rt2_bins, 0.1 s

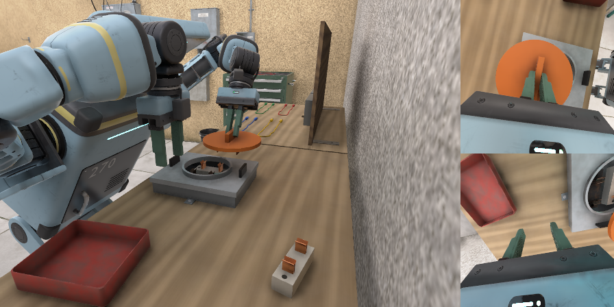R 407 -152 172, 0 0 -100, 0 100 0, 52. L 450 96 154, 0 -50 -87, -100 0 0, 11. Base. Camera 702 -595 371, -33 88 -36, 94 35 0

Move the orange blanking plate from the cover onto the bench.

0 128 128 128 128 128 128 135 145 137 128 128 128 128 254 128 128 128
